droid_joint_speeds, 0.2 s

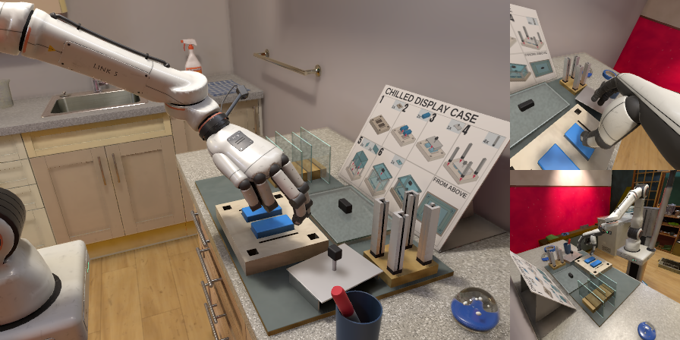R joints -1 -3 122 -72 52 102, 601 -116 1034, 33 -2 -95, 30 -95 13, 83, tips 21 15 177, 33 119 178, 9 119 178, -14 57 93, -30 55 84. Torso joints 483. Base. Camera 333 -742 1430, 30 86 -42, 94 -35 -6

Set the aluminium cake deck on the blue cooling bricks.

[0.25, -0.01, -0.03, 0.06, -0.43, -0.71, 0.53, 0.000, 0.031, 0.000, 0.000, -0.039, 0.000, 0.000, -0.039, 0.000, 0.000, 0.000, 0.000, 0.000, 0.000, 0.000, 0.000, 0.000, 0.000, 0.00]
